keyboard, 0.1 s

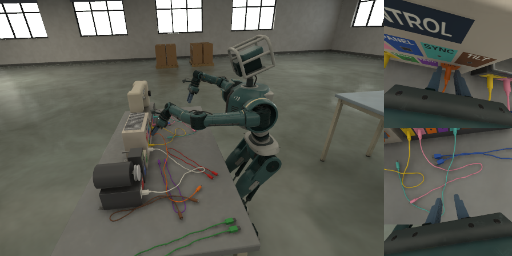R -40 501 1482, -36 93 -11, -28 0 96, 29. L -277 607 1167, -61 79 -7, -10 1 99, 29. Base. Camera 672, -1 45 90, 100 3 0

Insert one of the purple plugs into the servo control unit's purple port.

L> d1 r2
